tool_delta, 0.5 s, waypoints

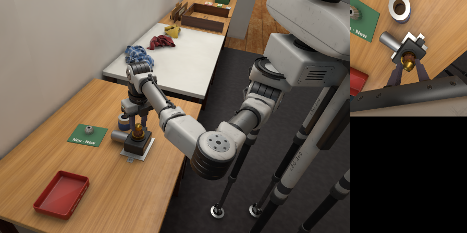R -78 600 669, -1 100 1, 82 0 57, 35. Base. Camera 718, 6 63 77, 99 -10 0

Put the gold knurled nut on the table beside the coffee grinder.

R499500500500499572465 B500500500
